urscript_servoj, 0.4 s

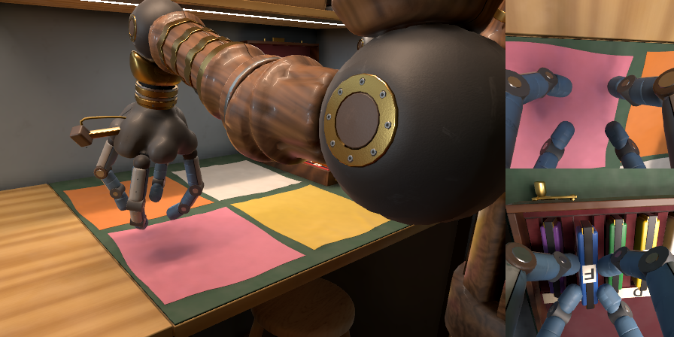R joints 5 19 11 85 -1 -105 -68, 652 -355 64, -3 6 -100, 60 80 3, 32, tips 0 -27 176, 24 0 175, 0 24 175, -25 0 176. L joints -11 -25 18 129 7 -90 -124, 409 323 72, 24 4 -97, 48 86 15, 60, tips 0 40 179, 40 0 179, 0 -40 179, -40 0 179. Torso joints 529. Base. Camera -223 471 324, 85 -46 -28, -47 -88 3
servoj([0.0809, 0.3237, 0.1863, 1.4775, -0.0118, -1.8337, -1.1892]) # right
rq_move(214) # right
set_thumb([0.000, -0.027, 0.176]) # right
set_index([0.024, 0.000, 0.175]) # right
set_middle([0.000, 0.024, 0.175]) # right
set_ring([-0.025, 0.000, 0.176]) # right
servoj([-0.1867, -0.4428, 0.3104, 2.2447, 0.1149, -1.5728, -2.1557]) # left
rq_move(177) # left
set_thumb([0.000, 0.040, 0.179]) # left
set_index([0.040, 0.000, 0.179]) # left
set_middle([0.000, -0.040, 0.179]) # left
set_ring([-0.040, 0.000, 0.179]) # left
set_torso([0.529])
set_base([0.000, 0.000, 0.0000])

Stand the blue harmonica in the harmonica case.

servoj([0.0812, 0.3042, 0.1881, 1.4851, 0.0000, -1.7977, -1.1976]) # right
rq_move(233) # right
set_thumb([0.000, -0.023, 0.174]) # right
set_index([0.021, -0.004, 0.174]) # right
set_middle([-0.007, 0.017, 0.172]) # right
set_ring([-0.016, 0.007, 0.171]) # right
rq_move(176) # left
set_thumb([0.000, 0.039, 0.179]) # left
set_middle([0.000, -0.039, 0.179]) # left
set_base([0.000, 0.000, -0.0001])
